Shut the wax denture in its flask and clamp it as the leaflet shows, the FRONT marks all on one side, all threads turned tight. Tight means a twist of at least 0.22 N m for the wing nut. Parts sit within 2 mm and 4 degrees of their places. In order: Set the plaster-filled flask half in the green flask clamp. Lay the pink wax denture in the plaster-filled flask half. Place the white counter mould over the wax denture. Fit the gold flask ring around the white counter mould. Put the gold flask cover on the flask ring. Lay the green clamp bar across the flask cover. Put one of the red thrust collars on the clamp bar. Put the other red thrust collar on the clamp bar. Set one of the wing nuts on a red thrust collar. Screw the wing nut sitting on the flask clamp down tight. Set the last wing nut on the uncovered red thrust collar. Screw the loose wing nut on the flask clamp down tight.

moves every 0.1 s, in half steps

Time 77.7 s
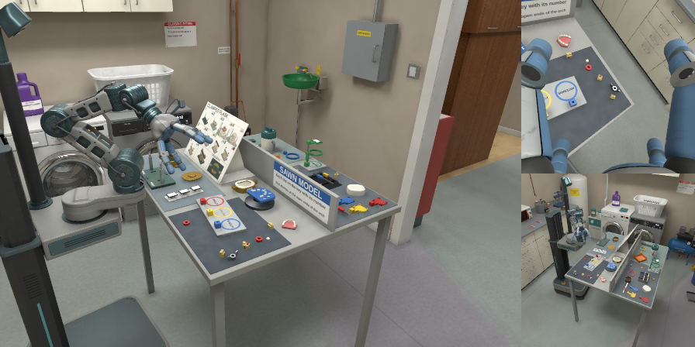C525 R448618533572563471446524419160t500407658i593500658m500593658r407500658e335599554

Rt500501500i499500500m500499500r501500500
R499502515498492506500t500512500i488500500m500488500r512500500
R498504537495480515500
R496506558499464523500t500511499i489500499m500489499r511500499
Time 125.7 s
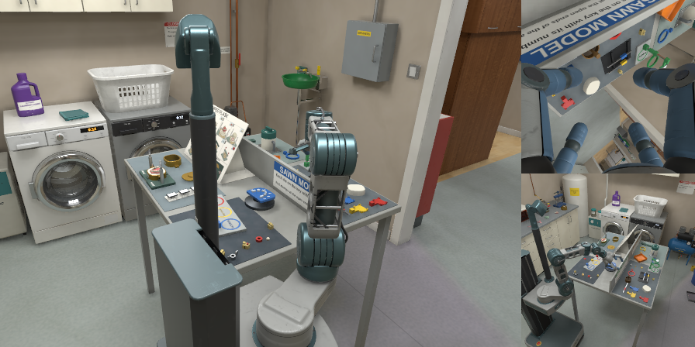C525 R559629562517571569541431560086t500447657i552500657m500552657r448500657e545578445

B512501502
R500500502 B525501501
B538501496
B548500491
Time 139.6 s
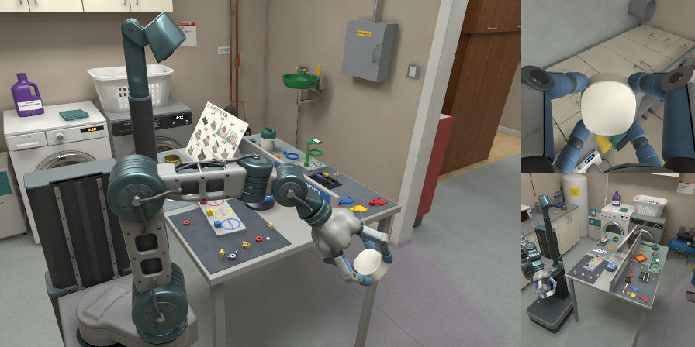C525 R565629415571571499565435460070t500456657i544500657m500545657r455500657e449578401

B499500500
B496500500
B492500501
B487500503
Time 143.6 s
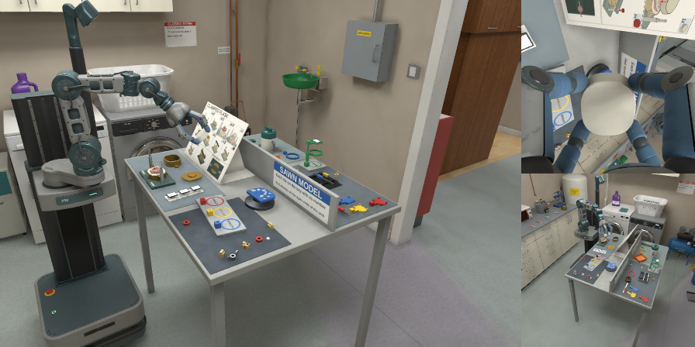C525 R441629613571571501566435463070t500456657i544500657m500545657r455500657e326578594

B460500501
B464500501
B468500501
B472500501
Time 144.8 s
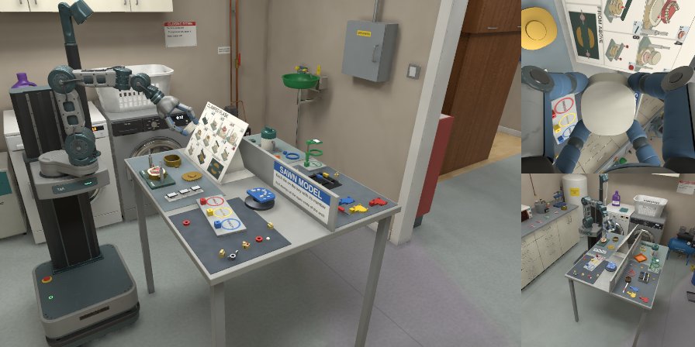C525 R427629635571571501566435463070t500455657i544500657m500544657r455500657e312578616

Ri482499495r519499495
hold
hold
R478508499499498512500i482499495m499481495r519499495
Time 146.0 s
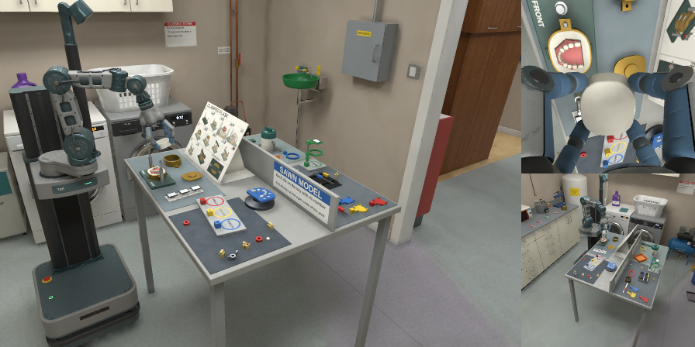C525 R397648635531595501592470475070t500455657i544500657m500544657r455500657e308579614

R449584497497494555500i482499495m499481495r519499495
R460590496498496539500i482499495m499481495r519499495
R471590499499498522500i482498495m499481495r519498495
R485576500499498510500i482498495m499481495r519498495
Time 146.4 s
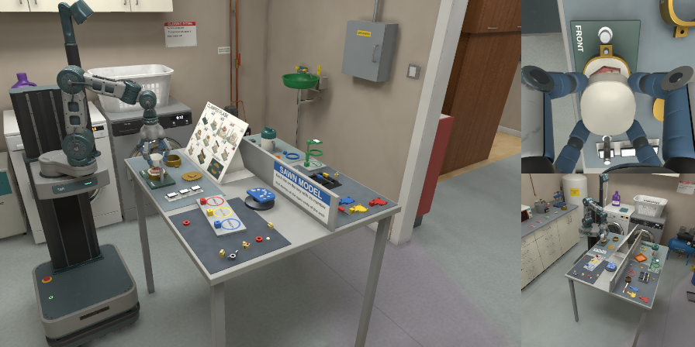C525 R387669634501600499597499478070t500455657i544500657m500544657r455500657e320578617

R494554500i482498495m499481495r519498495
R498528500i482498495m499481495r519498495
Ri482498495m499481495r519498495
Ri482498495m499481495r519498495
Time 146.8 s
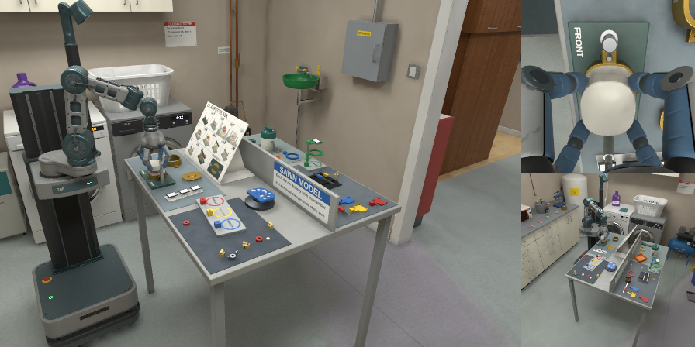C525 R387674635501600499598499478070t500455657i544500657m500544657r455500657e323579618

Ri482498495m499481495r519498495
Ri482498495m499481495r519498495
R500500500i482498495m499481495r519498495
R502502500501502502500i482498495m499481495r519498495
R502508500i482498495m499481495r519498495
R502514499i482498495m499481495r519498495
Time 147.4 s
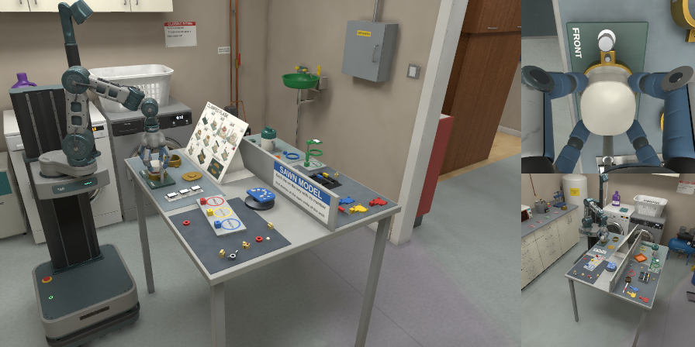C525 R387675635500600500597500478070t500455657i544500657m500544657r455500657e324579618

R500518498i482498495m499481495r519498495
R500518500i482498495m499481495r519498495
R500514500i482498495m499481495r519498495
Ri482498495m499481495r519498495
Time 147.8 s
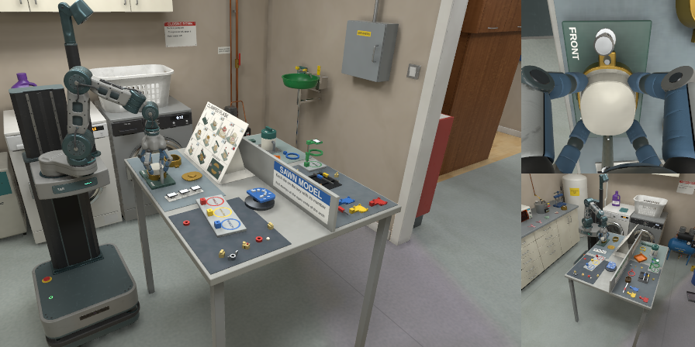C525 R387679635500600500597500478070t500455657i544500657m500544657r455500657e326579618

Ri482498495m499481495r519498495
Ri482498495m499481495r519498495
R500500500i482498495m499481495r519498495
Rt500508498i486498496m499486496r514498496
Rt500503500i495499499m500495499r505499499
Rt500499500i501500500m500501500r499500500
Rt500497500i503500500m500503500r497500500
Rt500495500i505500500m500505500r495500500
Rt500494500i506500500m500506500r494500500
Rr496500500
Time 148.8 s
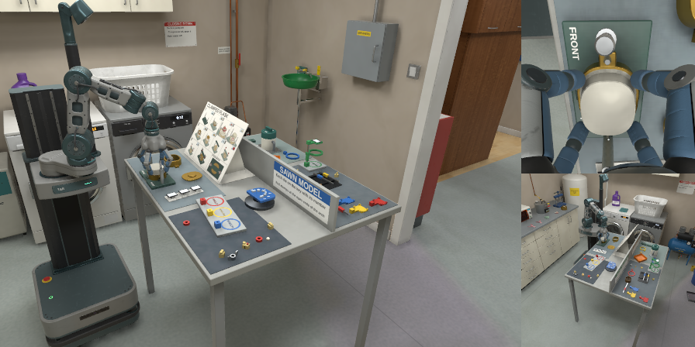C525 R387679635500600500597500478080t500450657i549500657m500549657r450500657e326579618

Rt500498500
R500496500m500501500
R500478500
R500456500t500494500i506500500m500506500r494500500
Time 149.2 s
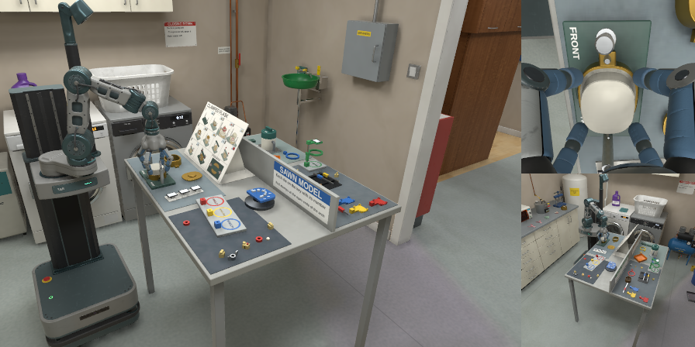C525 R387677635500600500597500478085t500448657i552500657m500552657r448500657e325579618

R499434504t500492500i508500500m500508500r492500500
R500418508500498498500
R503406521501494488500
R505404538501492478500
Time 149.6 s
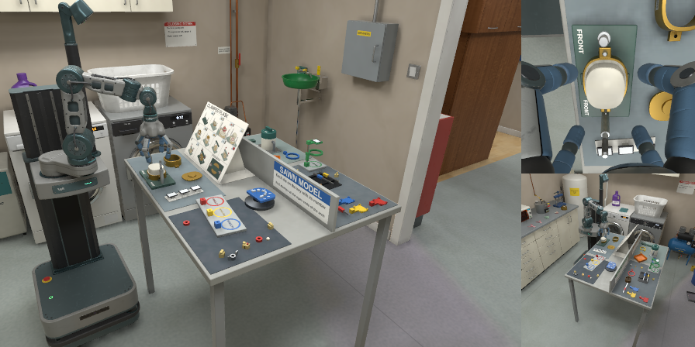C525 R388661637504600500598497479099t500441657i559500657m500559657r441500657e318578617

R507416562502488466500
R511436581504484460500
R513464596503480470500
R517488603503478488500
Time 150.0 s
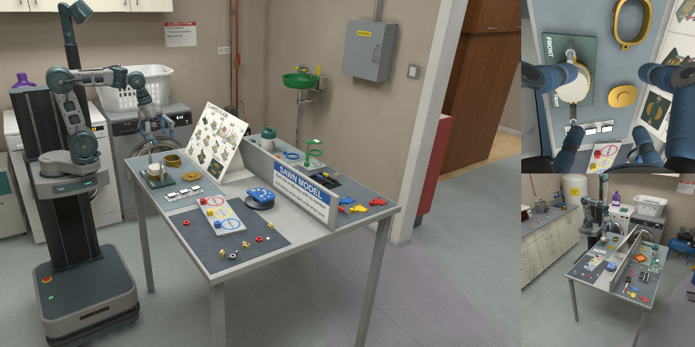C525 R390647653527596505596473490100t500440657i559500657m500560657r441500657e309579616

R523516605497478512500
R523538597492480531500
R519566581490484539500
R515586562489488534500
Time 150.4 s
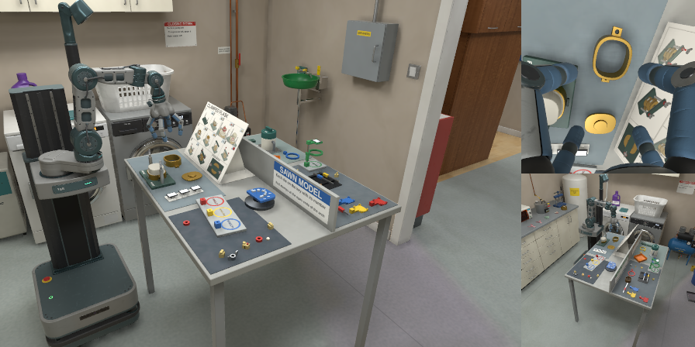C525 R394654673509600503599490504100t500440657i559500657m500560657r441500657e328579632

R509598539493490521500
R503602521498494508500
R500586508
R500564500
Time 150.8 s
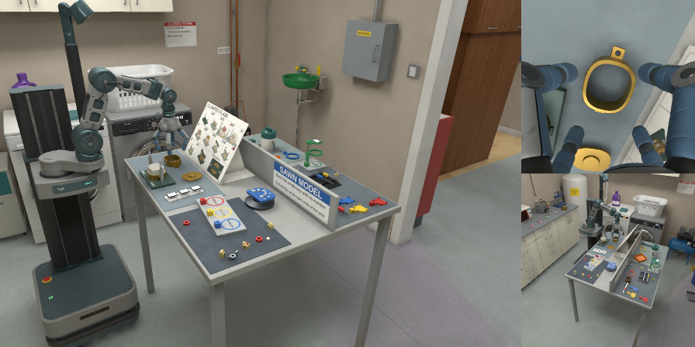C525 R395674679499600499600501509100t500440657i559500657m500560657r441500657e340583642

R500534500
hold
R499500498
hold
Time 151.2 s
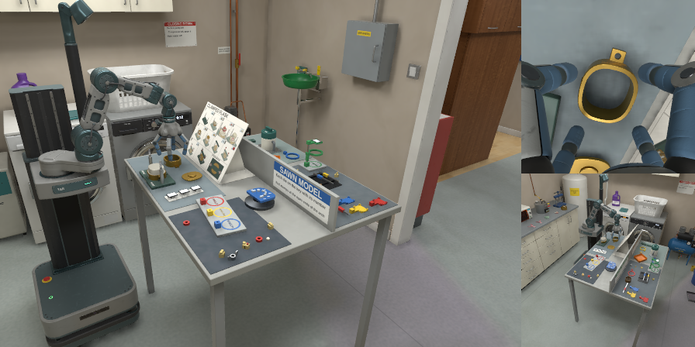C525 R395679679500600500600500509100t500440657i559500657m500560657r441500657e341584642

hold
hold
R500518500
R500536500
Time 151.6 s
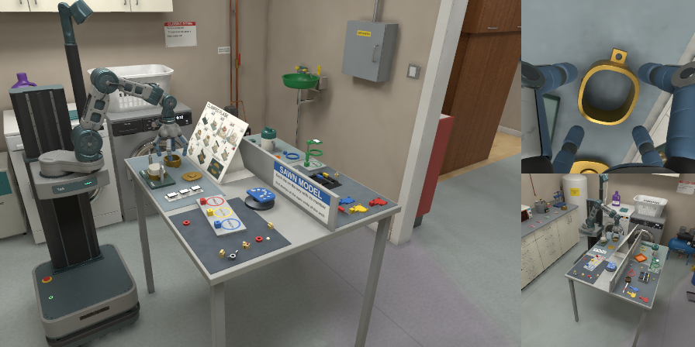C525 R395681679500600500600500509100t500440657i559500657m500560657r441500657e341584642

R500544500500498500500
R500538500
R499524498500500500500
hold
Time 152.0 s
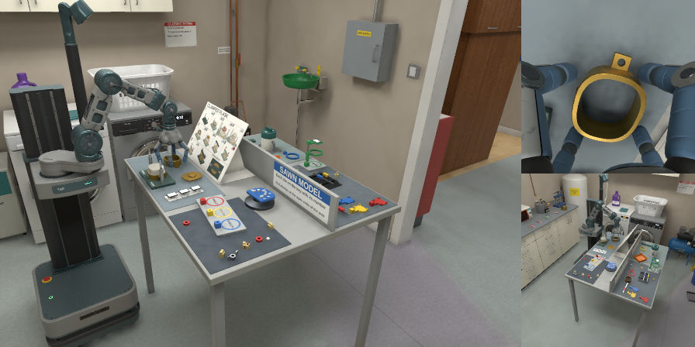C525 R395688679500600500600500510100t500440657i559500657m500560657r441500657e344586644

hold
R500498500t500505500i495500500m500495500r505500500
hold
Rt500505500i495500500m500495500r505500500
Rt500505500i495500500m500495500r505500500
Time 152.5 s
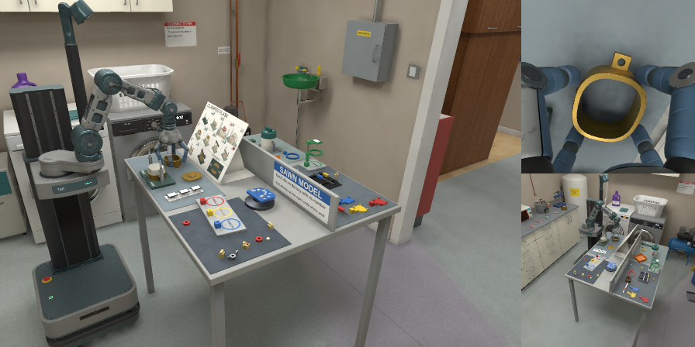C525 R395688679500600500600500510091t500445657i556500657m500555657r444500657e344586644

Rt500505500i500500501m500495500r500500501
Rt500505500m500495500
Rt500505500m500495500
Rt500499500m500495500
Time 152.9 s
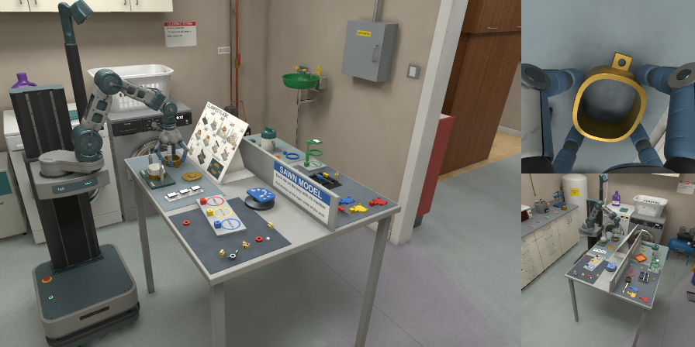C525 R395688679500600500600500510082t500449657i555500658m500550657r445500658e344586644

Rt500502500i495500499r505500499
Rt500508499i487500498m500488498r513500498
Rt500513497i480500496m500482496r520500496
Rt500513497i480500496m500481495r520500496
Rm500481496
Ri481500497
Rm500482496
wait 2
R500478500
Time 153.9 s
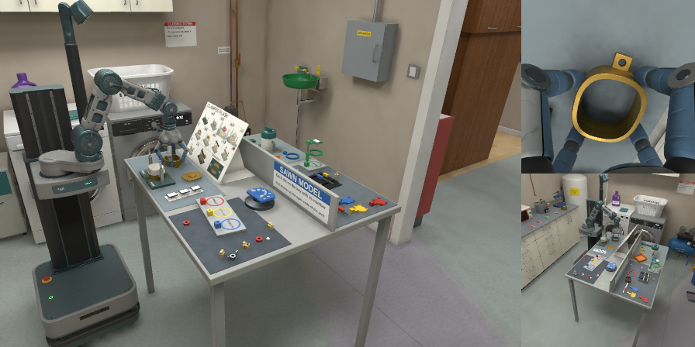C525 R395687678500600500600500510079t500451657i554500657m500549657r446500657e344586644

R500452500
R499426498
R497408495500500498500
R497396489505500489500
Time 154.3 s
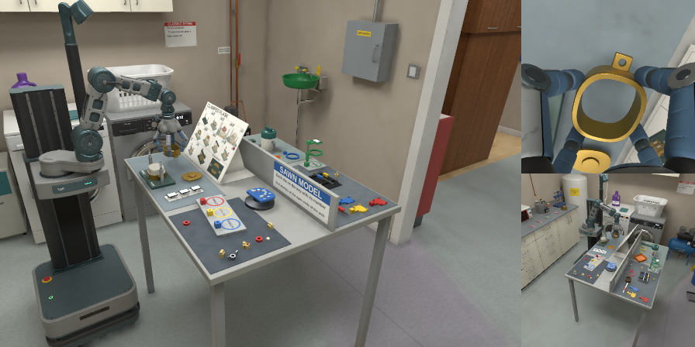C525 R395674678501600500600499510079t500451657i554500657m500549657r446500657e339583640

R493394480508500477500
R488396464510500468500
R486404451512500462500
R485428430507502471500
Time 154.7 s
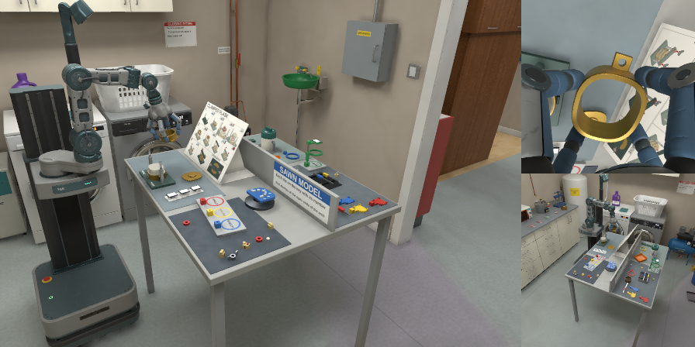C525 R393650670525596509596474509079t500451657i554500657m500549657r446500657e320578626

R483454411500502485500
R484484401491502510500
R485508397488502532500
R488530400489502543500
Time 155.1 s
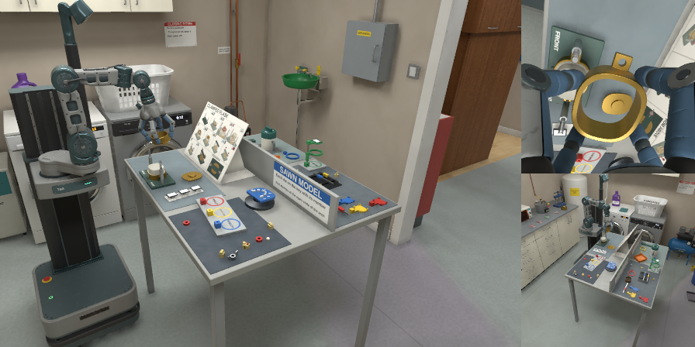C525 R390648649515599503598484508079t500451657i554500657m500549657r446500657e313578618

R488550406492502539500
R489572427496502526500
R490586450497502512500
R494580474
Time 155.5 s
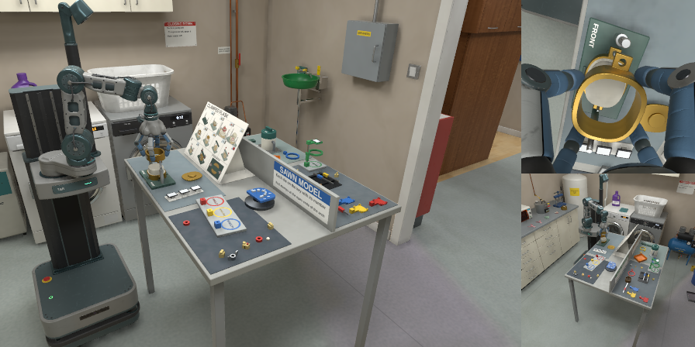C525 R387664635499600500600501507079t500451657i554500657m500549657r446500657e320578616

R496560491
R498532500
hold
hold
hold
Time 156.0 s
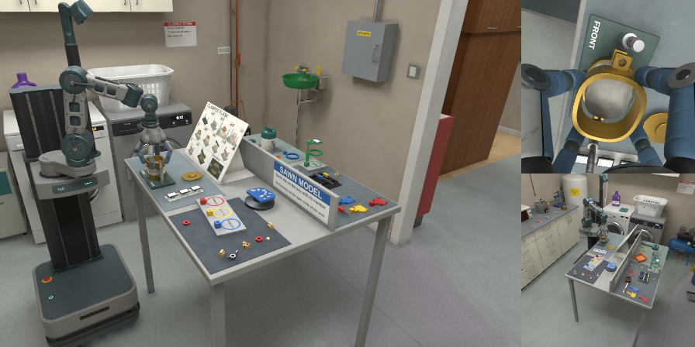C525 R387670635500600500600500507079t500451657i554500657m500549657r446500657e323579616

hold
R500502500
R500504500502498500500
R500512500
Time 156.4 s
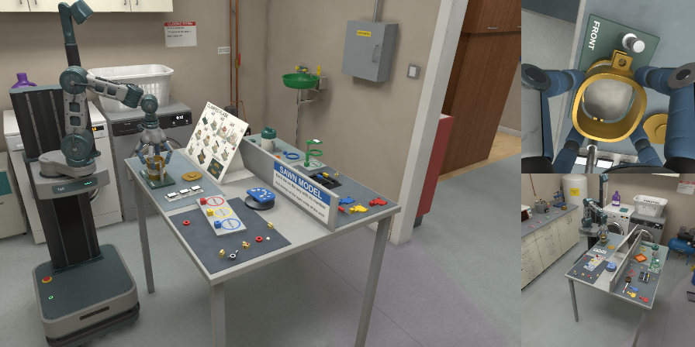C525 R387671635499600501600500508079t500451657i554500657m500549657r446500657e323579616

R500518498
R498520500i481499497r518499497
R498520500
R500520500
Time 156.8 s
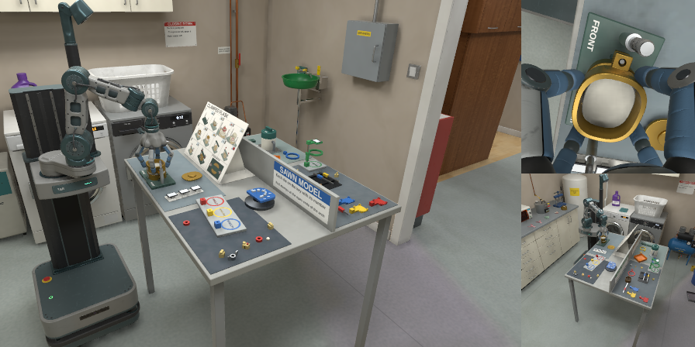C525 R387676635499600501600501508079t500451657i554500657m500549657r446500657e325579617

R500518500
R500510500
hold
hold
R500500500t500506499i491499499m500490498r509499499
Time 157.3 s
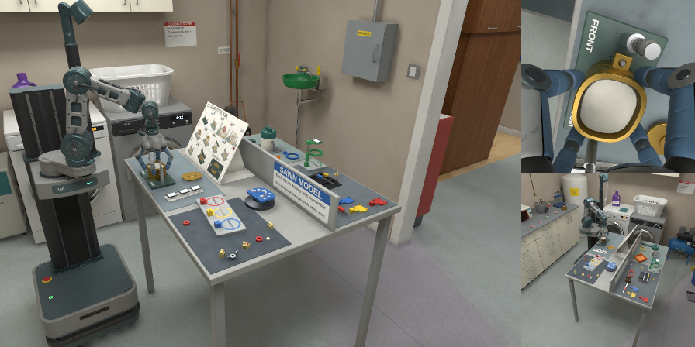C525 R387678635499600501600500508079t500451657i554500657m500549657r446500657e326579617

Rt500499500i501500500m500499500r501500500
R498500500t500498500i502500500m500502500r498500500
Rt500496500i504500500m500504500r496500500
Rt500493500i506500500m500508500r494500500
Rt500493500m500509500r494500500
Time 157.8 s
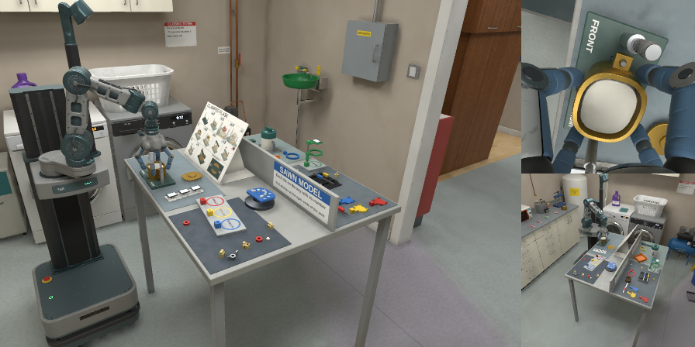C525 R387678635499600501600500508088t500446657i558500657m500553657r442500657e326579617

Ri501500500m500506500r499500500
Ri498500500m500502500
R500488500r502500500
R500468500
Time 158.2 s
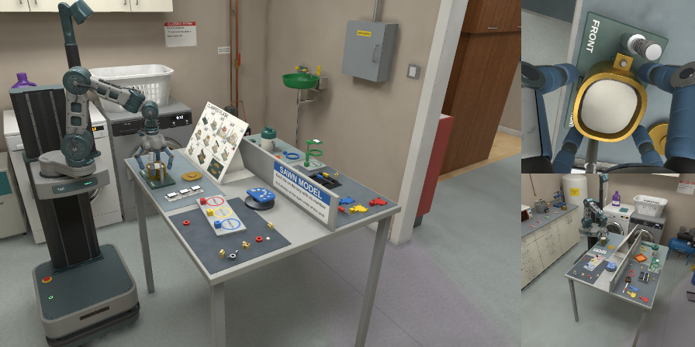C525 R387677635499600501600501508098t500442657i559500658m500559657r441500657e325579617

R502444500t500499501i501500500m500501500r500500501
R506426501i501500500r499500500
R522418503500504494500
R546420505500506484500
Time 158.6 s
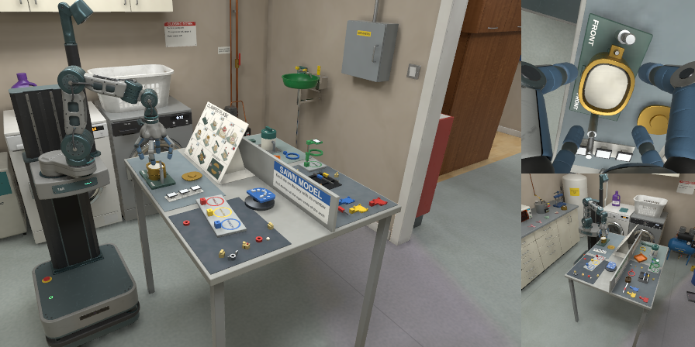C525 R389663635501600501600499507100t500440658i559500658m500559657r440500658e321578616

R570438509500510477500
R592464513502512474500
R606488514502514482500r501500500
R612502514502514499500
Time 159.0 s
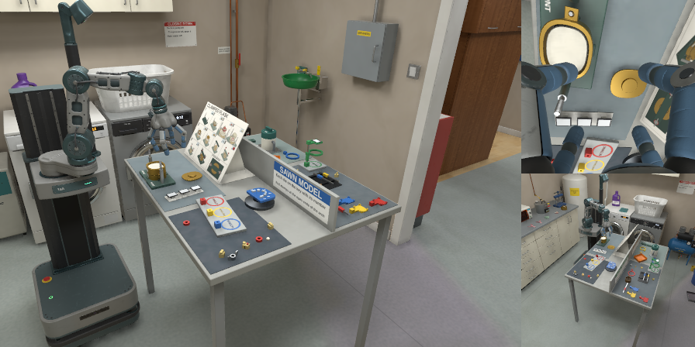C525 R404654637516599501599484500100t500440658i559500658m500559657r440500658e327579619

R604528514500514515500
R584562511500510525500
R558588506499506522500
R534604502499504512500
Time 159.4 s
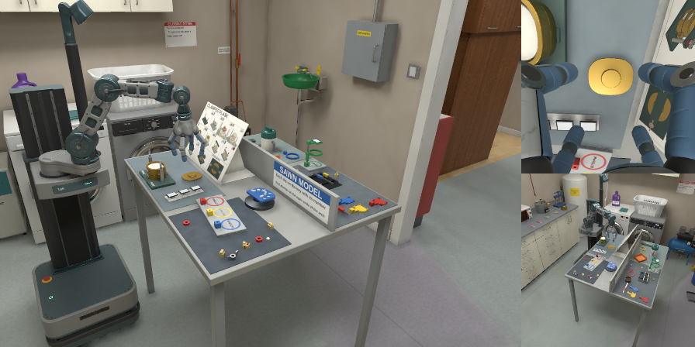C525 R425664639502600500600498491100t500440658i560500658m500559657r441500658e353589627

R514598501499502504500
R502578500500502500500
R498550500
R500522500
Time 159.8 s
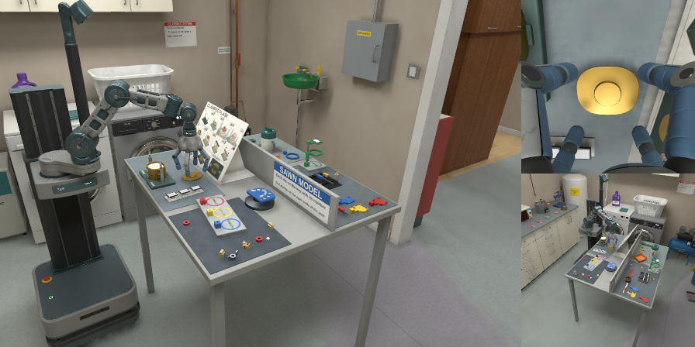C525 R427681640499600500599501490100t500440658i560500658m500559657r441500658e359594628

hold
hold
R498500500
hold
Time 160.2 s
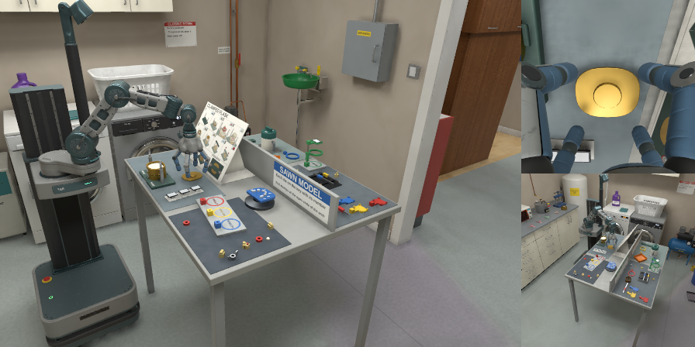C525 R427682640500600500599500490100t500440658i560500658m500559657r441500658e359594628

R500502500
R500514500
R498528500
R498536500
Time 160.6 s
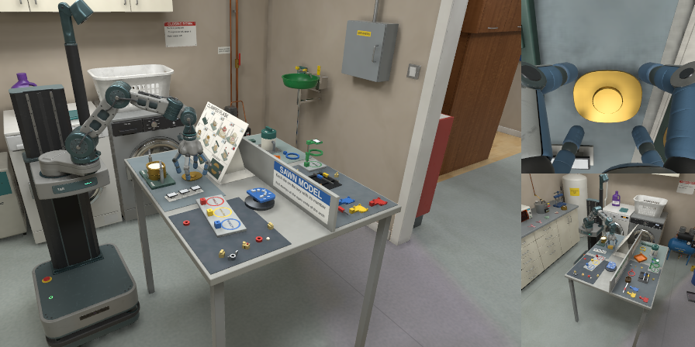C525 R426686640500600500599500490100t500440658i560500658m500559657r441500658e360595628

R499532498
R500518500
hold
R500500500
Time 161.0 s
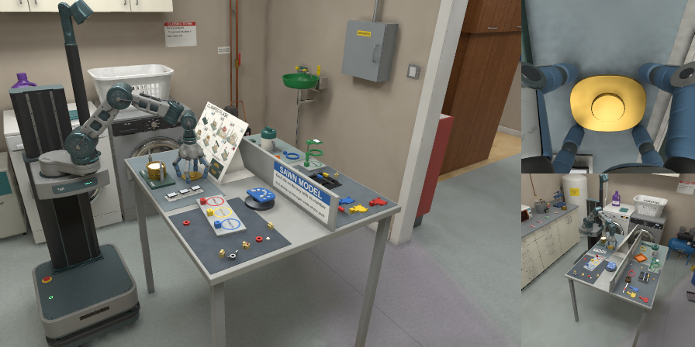C525 R426689640500600500599500490100t500440658i560500658m500559657r441500658e361596628

Rt500505500i495500500m500495500r505500500
hold
Rt500505500i495500500m500495500r505500500
Rt500505500i495500500m500495500r505500500
Rt500505500i495500500m500495500r505500500
Rt500500499i495500500m500495500r505500500
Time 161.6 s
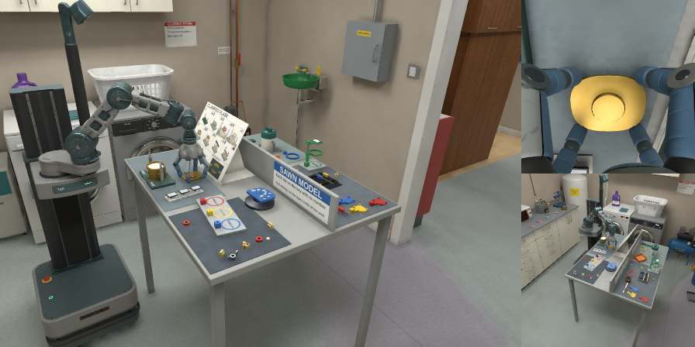C525 R426689639500600500599500490087t500447658i553500658m500553657r447500658e361596628

Rt500503499m500497500
Rt500508498i489500498m500489498r511500498
Rt500513498i482500497m500482497r518500497
Rt500514498i480500496m500480496r520500496
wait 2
R500476500
R498452500500498500500
R492424500500492500500
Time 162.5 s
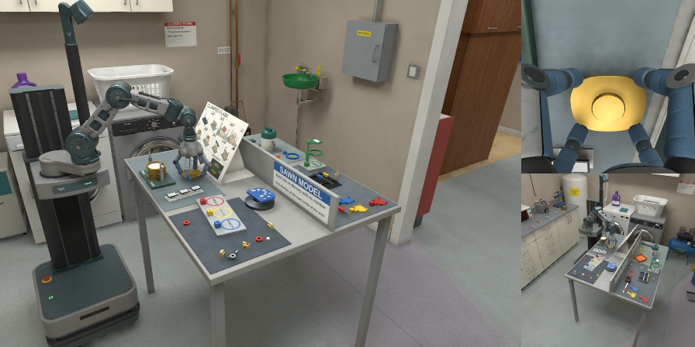C525 R426685639500600500600500490084t500449657i552500657m500552657r449500658e360595627

R484406498500484498500
R464404495500464494500
R446414493499444489500
R434438492498432491500
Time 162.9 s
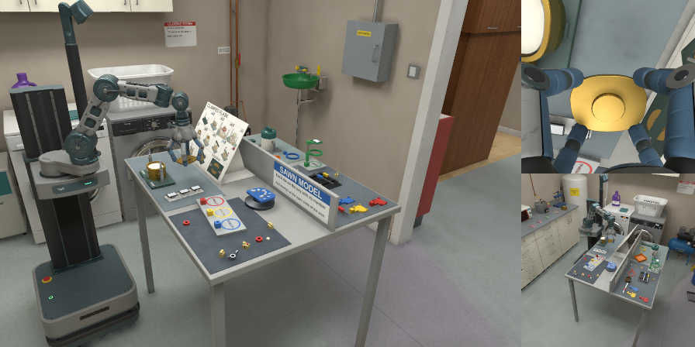C525 R420666639505600500599495515084t500449657i552500657m500552657r449500658e347586624

R430464491497428497500
R430486491495426505500
R432496491496426509500
R432502491497426512500
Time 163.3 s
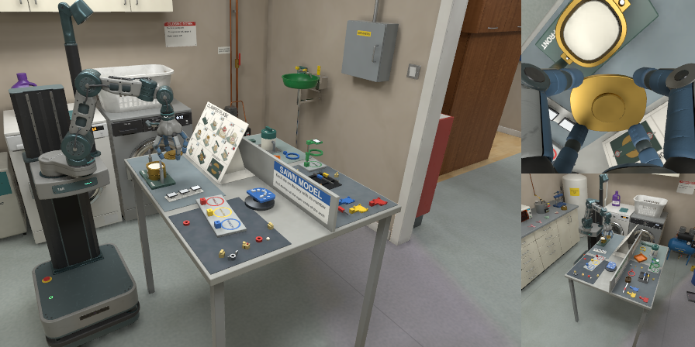C525 R405662637504600500577497564084t500449657i552500657m500552657r449500658e334581619

R430506491498426510500
R430512491499426506500
R434518492499430504500
R452532494500450502500
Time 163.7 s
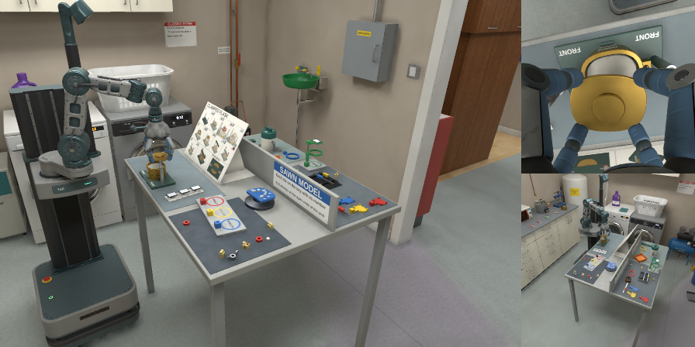C525 R391664635500600499534501594084t500449657i552500657m500552657r449500658e325579614

R472540497501472502500
R488528499501488502500
hold
hold
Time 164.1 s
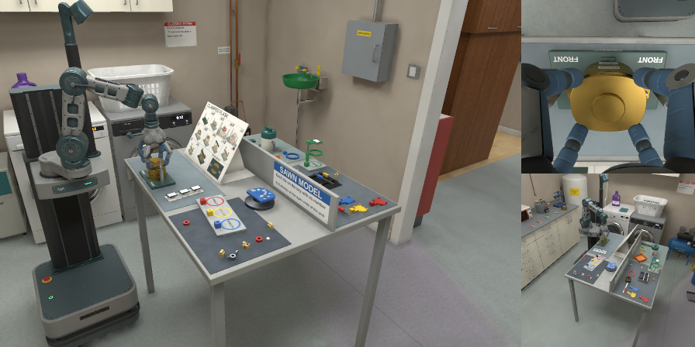C525 R387670634499600500521500598084t500449657i552500657m500552657r449500658e324579613

hold
hold
R502500499
R502504499500502498500
R500512500
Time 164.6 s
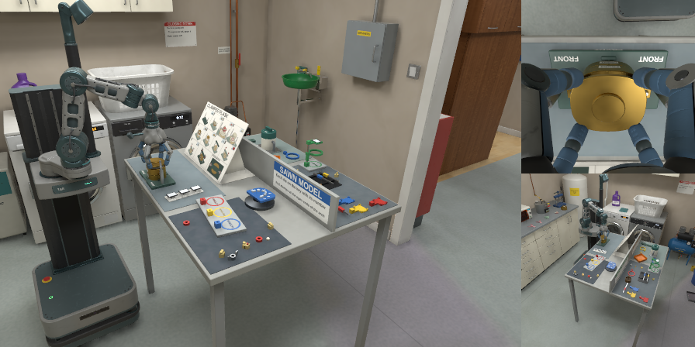C525 R387671634499600500522500598084t500449657i552500657m500552657r449500658e324579613

R498518500
hold
R500504500
hold
hold
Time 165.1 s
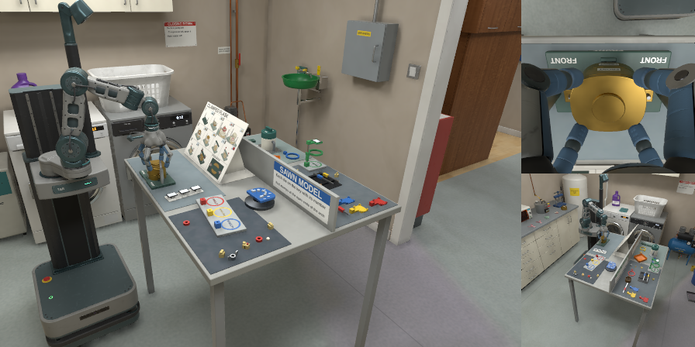C525 R387673634500600500522500598084t500449657i552500657m500552657r448500658e325580613

R500500500t500506499i490500498m500490498r510500498
Rt500501500i501500500m500501500r499500500
Rt500498500i502500500m500502500r498500500
Rt500496500i504500500m500504500r496500500
Rt500494500i506500500m500505500r494500500
Ri505500500m500505500
Ri503500500m500503500r497500500
